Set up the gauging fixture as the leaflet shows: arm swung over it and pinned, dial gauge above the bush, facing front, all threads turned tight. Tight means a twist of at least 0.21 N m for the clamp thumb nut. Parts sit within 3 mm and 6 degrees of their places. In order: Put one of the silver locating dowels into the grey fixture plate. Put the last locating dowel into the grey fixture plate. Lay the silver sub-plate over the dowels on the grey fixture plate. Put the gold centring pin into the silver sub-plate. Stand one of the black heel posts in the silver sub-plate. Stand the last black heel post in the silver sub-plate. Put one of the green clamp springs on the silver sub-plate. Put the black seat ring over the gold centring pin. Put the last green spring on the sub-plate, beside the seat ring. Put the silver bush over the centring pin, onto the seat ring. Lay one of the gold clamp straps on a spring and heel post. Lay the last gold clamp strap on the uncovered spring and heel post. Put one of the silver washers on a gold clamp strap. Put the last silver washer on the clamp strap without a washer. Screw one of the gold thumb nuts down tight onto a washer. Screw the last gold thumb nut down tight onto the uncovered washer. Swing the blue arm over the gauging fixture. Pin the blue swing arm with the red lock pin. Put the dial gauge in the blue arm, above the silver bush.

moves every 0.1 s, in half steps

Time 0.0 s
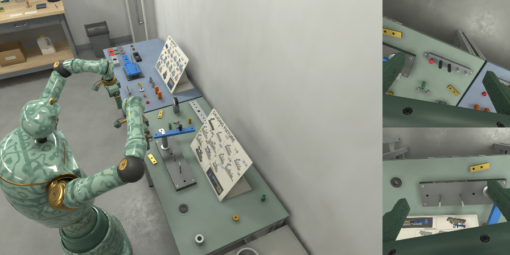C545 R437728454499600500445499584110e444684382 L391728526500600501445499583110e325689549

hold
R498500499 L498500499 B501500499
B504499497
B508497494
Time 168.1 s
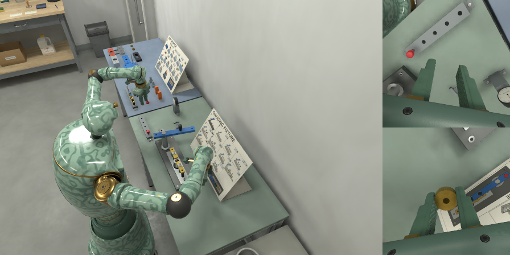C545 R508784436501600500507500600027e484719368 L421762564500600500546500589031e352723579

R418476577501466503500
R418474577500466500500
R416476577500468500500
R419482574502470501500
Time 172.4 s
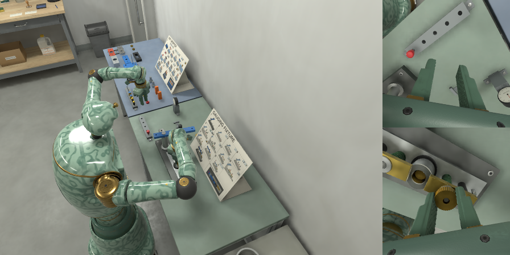C545 R479786463500600500584500445027e489729391 L421762564500600500546500589031e352723579

R502500501500608500500
R503500499500608500500
R503500499500610500500
R503498499500610500500
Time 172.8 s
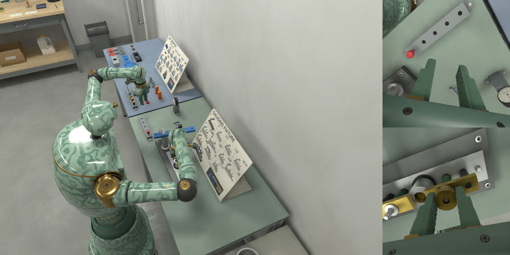C545 R479786463500600500518500402027e489734391 L421762564500600500546500589031e352723579

R503498499500608500500
R503498499500608500500
R503498499500610500500
R503498499500610500500
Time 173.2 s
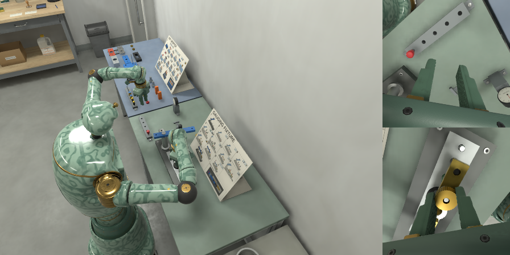C545 R479786463500600500442499419027e489739391 L421762564500600500546500589031e352723579

R503498499500610500500
R503498499500608500500
R503498499500608500500
R503498499500602500500
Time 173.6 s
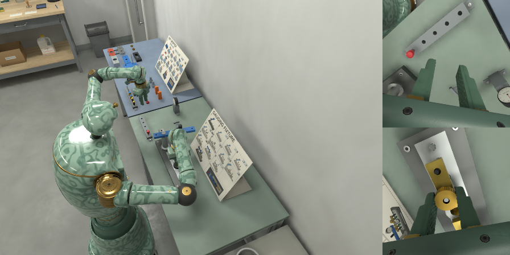C545 R479786463499600499401499486027e489745392 L421762564500600500546500589031e352723579

R503498499502566501500
hold
hold
hold
R501500498500500500500
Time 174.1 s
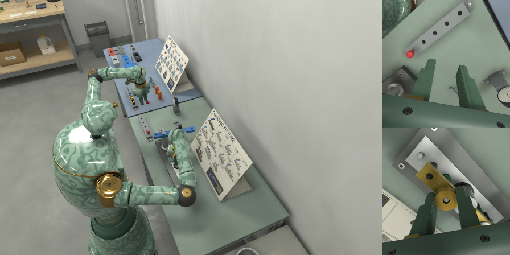C545 R479786463499600500401499515027e489748392 L421762564500600500546500589031e352723579

hold
hold
hold
R500498500500500500500
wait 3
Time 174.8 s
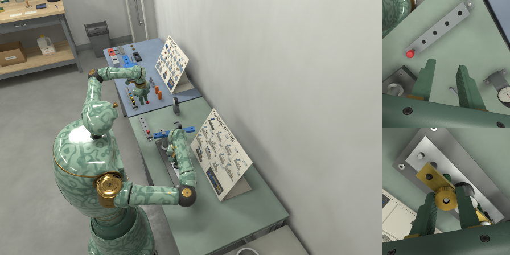C545 R479786463499600500401499516027e489748392 L421762564500600500546500589031e352723579

R501500498500500500510
hold
hold
R498498499500498500500
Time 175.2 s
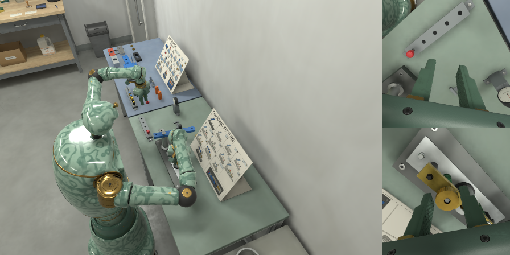C545 R479786462499600500401499516037e489748392 L421762564500600500546500589031e352723579

R498498499500488500500
R498498499500450500500
R500500500500412500500
R500500500500396500500
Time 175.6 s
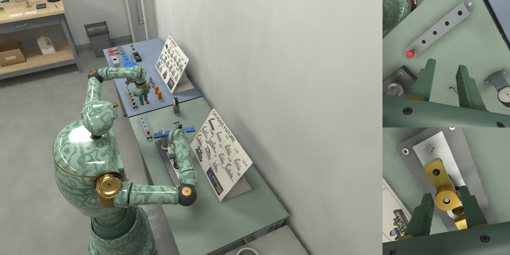C545 R479786463499600500404499472037e489745392 L421762564500600500546500589031e352723579

R500498500500394500500
R500498500500394500500
R499498497500394500500
R499500497500394500500
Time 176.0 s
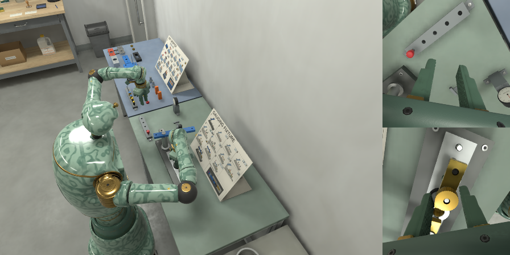C545 R479786462499600499452499412037e489738391 L421762564500600500546500589031e352723579

R498500499502394501500
R498498499502394501500
R498498499500394500500
R498498499500394500500
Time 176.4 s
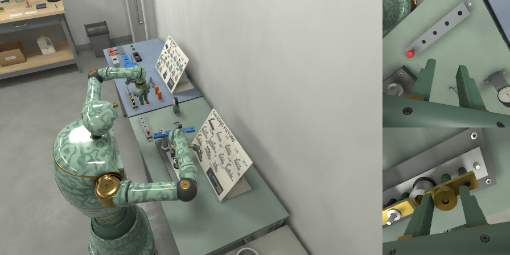C545 R479786462499600499528500404037e489733391 L421762564500600500546500589031e352723579

R498498499500394500500
R500500500500394500500
R500500500502394501500
R498498499502396501500
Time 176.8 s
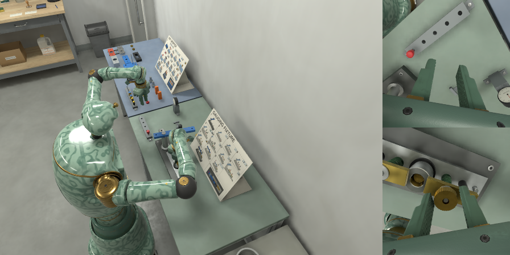C545 R479786462499600500588501452037e489728391 L421762564500600500546500589031e352723579

R498498499500396500500e499488497
R498500499500394500500
R500500500502394501500
R500498500502394501500
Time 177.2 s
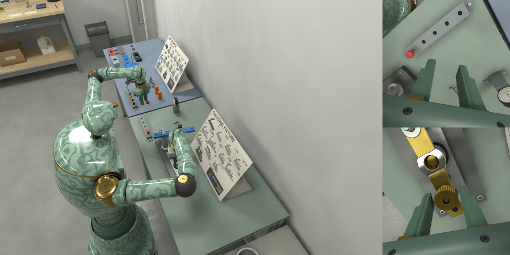C545 R479786463499600500598501518037e489725391 L421762564500600500546500589031e352723579

R498498499500394500500
R498498499500394500500
R498500499500394500500
R500500500502394501500
